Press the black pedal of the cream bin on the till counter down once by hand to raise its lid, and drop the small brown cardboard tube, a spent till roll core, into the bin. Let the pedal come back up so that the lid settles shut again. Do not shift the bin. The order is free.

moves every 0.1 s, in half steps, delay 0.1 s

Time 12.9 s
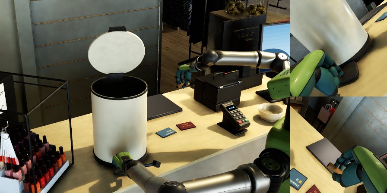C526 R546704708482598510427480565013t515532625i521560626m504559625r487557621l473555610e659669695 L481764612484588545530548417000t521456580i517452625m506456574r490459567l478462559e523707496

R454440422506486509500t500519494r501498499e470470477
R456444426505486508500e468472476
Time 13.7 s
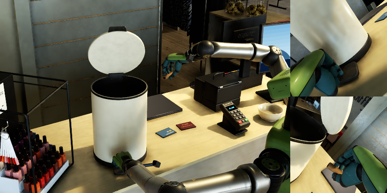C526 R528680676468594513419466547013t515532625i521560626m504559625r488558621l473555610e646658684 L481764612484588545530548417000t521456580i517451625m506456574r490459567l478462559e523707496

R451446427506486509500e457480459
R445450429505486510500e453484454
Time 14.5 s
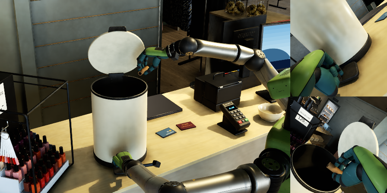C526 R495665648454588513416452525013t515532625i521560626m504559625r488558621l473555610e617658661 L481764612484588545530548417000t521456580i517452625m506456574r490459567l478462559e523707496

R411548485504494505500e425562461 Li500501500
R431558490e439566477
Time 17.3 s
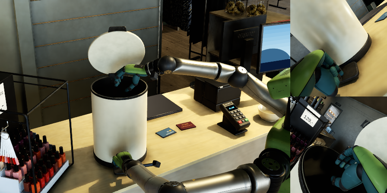C526 R478682645452586514416450522032t515523624i521571625m504570625r488571621l473572610e603672655 L481764613484588545530548417000t521456580i517452625m506456574r490459567l478462559e523707496

hold
R507480500t500496500i500504500m500504500r500504500l500505500
R519456495t500491500i500509500m500510500r500510500l500510500
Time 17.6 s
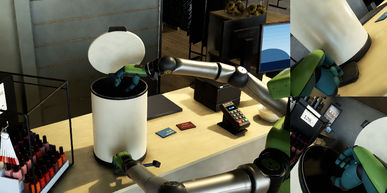C526 R479681645452587514416450522032t515523624i521571625m504570625r488571621l473572610e603672655 L481764613484588545530548417000t521456580i517452625m506456574r490459567l478462559e523707496

R539440491t500486500i500514500m500515500r500514500l500515500
R554434484t500483500i500517500m500517500r500516500l500514499
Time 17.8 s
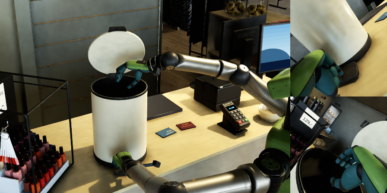C526 R482675644452586514417450522044t515518624i521576625m504576625r488577621l472579610e604670655 L481764613484588545530548417000t521456580i517452625m506456574r490459567l478462559e523707496

R573444481t500484500i500515500m500515500r500516500l501511498e554450531
R585464477498500499500i500510500l500508497e565452540
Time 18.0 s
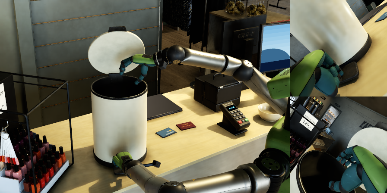C526 R489668642451586514417449522065t515507625i521587626m504587625r488587622l472589609e608666657 L481764613484588545530548417000t521456580i517452625m506456574r490459567l478462559e523707496

R591484479e566462545 L497512501
R592494477r500501500e565470543 L497508501
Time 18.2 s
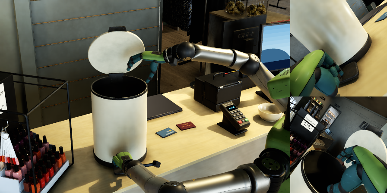C526 R498664639451586514417449523078t515500625i521594625m504593625r488594622l473593608e615660662 L481764613483588545530548417000t521456580i517452625m506456574r490459567l478462559e523707496

R595496476e566474538 L498502499
R593496475e562476533 L498494499i500499500
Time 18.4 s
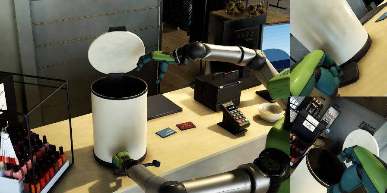C526 R509664637451586514417449523080t515499624i521594625m504594625r488595621l473594607e623657667 L481764613484588545530547417000t521456580i517452624m506456574r490459567l478462559e523706497

R582498478e553482525 L499484502
R568498481e543486517 L499476502i500501500
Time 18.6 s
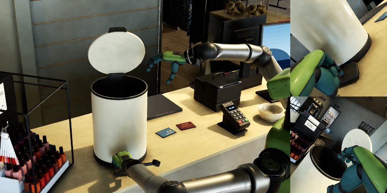C526 R519663634451586514417449523080t515499624i521594625m504594625r488595622l473594607e630654671 L481763613484588544530547417000t521456580i517452624m506456574r490459567l478462559e523706496

R551498487 L500474500
R534498490 L500470500
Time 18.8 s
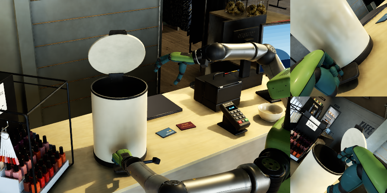C526 R526663632451586514417449522080t515499624i521594625m504594625r488595622l473594607e635653673 L481760613484588544530547417000t521456580i517452624m506456574r490459567l478462559e524705496

R515500495 L500468500
L500466500i500499500
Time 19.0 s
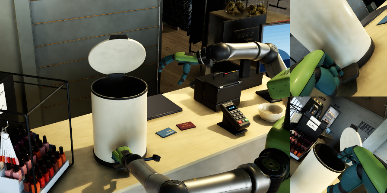C526 R529663631451586514417450523080t515499624i521594625m504594625r488595622l473594607e638652674 L481757613484588544530547417000t521456580i517453624m506456574r490459567l478462559e524705495

L500466493498500499500
R500500500 L502462482497500498500
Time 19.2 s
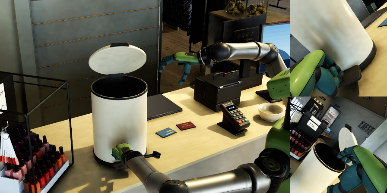C526 R529663631452587513416450523080t515499624i521594625m504594625r488595622l473594607e638652674 L481753613484588544530547417000t521456580i517453624m506456574r490459567l478462559e524704495

L506454468490500496500
L510450457484502495500
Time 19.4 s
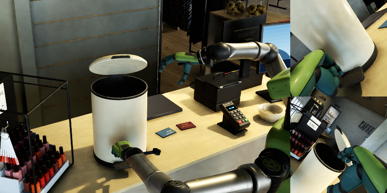C526 R529663631452587513416450523080t515499624i521594625m504594625r488595622l473594607e638652674 L481749610485589542531545416000t521456580i517452624m506456574r490459567l478462559e525703493

L510454454483502494500
L506466459485500493500
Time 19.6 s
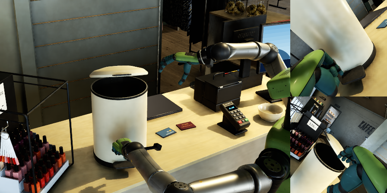C526 R529663631452587513416450522080t515499624i521594625m504594625r488595622l473594607e638652674 L482743605487592537531539413000t521456580i517452624m506456574r490459567l478462559e527702489

L505474470489500495500
L504482479492500497500
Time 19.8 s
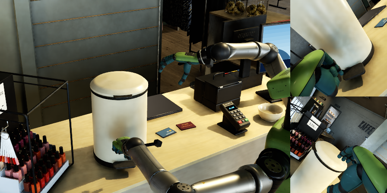C526 R529663631452587513416450522080t515499624i521594625m504594625r488595622l473594607e638652674 L483740600489594532532534411000t521456580i517452624m506456574r490459567l478462559e529701487

L502490489
L500498496498500499500
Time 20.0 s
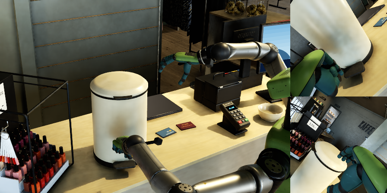C526 R529663631452587513416450522080t515499624i521594625m504594625r488595622l473594607e638652674 L483738598489595530532532411000t521456580i517452624m506456574r490459567l478462559e529700486

L500500500
hold
hold
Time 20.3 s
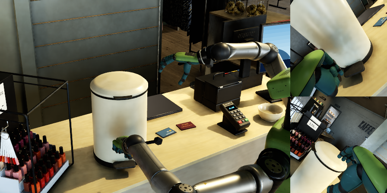C526 R529663631452587513416450522080t515499624i521594625m504594625r488595622l473594607e638652674 L483738598490595529532531411000t521456580i517452624m506456574r490459567l478462559e530700485

hold
hold
R501500498
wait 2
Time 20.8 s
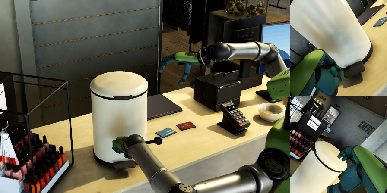C526 R529663631452587513416450522080t515499624i521594625m504594625r488595622l473594607e638652674 L483738598490595529532531411000t521456580i517452624m506456574r490459567l478462559e530700485

hold
hold
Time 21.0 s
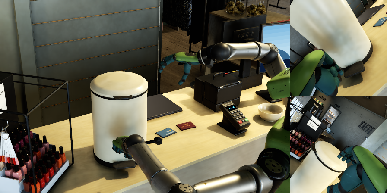C526 R529663631452587513416450522080t515499624i521594625m504594625r488595622l473594607e638652674 L483738598490595529532531411000t521456580i517452624m506456574r490459567l478462559e530700486

hold
hold
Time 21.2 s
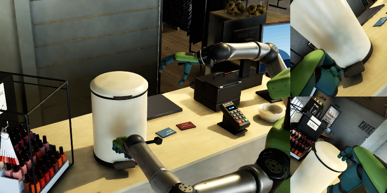C526 R529663631452587513416450522080t515499624i521594625m504594625r488595622l473594607e638652674 L483738598490595529532531411000t521456580i517452624m506456574r490459567l478462559e530700486

hold
hold
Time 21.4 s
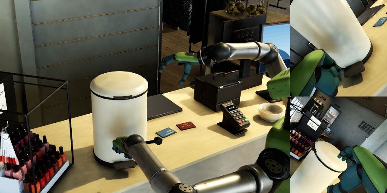C526 R529663631452587513416450522080t515499624i521594625m504594625r488595622l473594607e638652674 L483738598490595529532531411000t521456580i517452624m506456574r490459567l478462559e530700486

hold
hold
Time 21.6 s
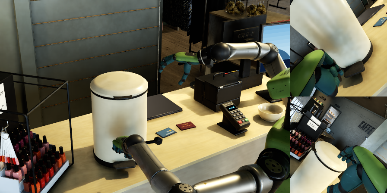C526 R529663631452587513416450522080t515499624i521594625m504594625r488595622l473594607e638652674 L483738598490595529532531411000t521456580i517452624m506456574r490459567l478462559e530700486

done
